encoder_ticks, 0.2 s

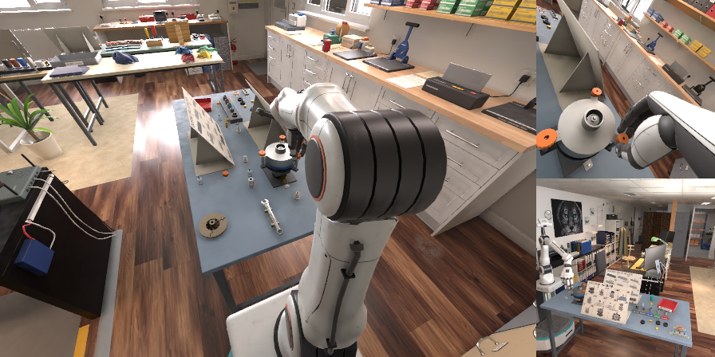R joints 17 4 110 -49 49 51, 588 -234 169, 1 0 -100, 52 -85 1, 17, tips 20 47 176, 33 84 177, 9 86 178, -14 61 80, -31 59 72. Torso joints 460. Base. Head -22 45. Camera 17 125 689, 66 -27 -71, -37 -93 0
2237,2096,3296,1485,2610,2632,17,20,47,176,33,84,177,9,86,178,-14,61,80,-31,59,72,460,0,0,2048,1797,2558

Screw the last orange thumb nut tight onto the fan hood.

2232,2100,3291,1476,2619,2638,2,22,65,171,32,78,175,9,74,173,-14,60,80,-30,59,72,460,0,0,2048,1797,2558
